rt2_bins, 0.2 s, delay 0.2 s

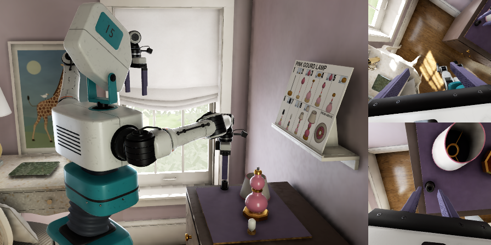R 617 -112 932, 0 0 -100, -78 -62 0, 50. L 438 314 1296, 0 0 -100, 0 -100 0, 128. Base. Camera -514 -1009 1544, 67 70 -25, 72 -70 0

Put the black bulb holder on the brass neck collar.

0 128 127 115 128 128 128 155 128 128 128 128 128 128 0 128 128 128
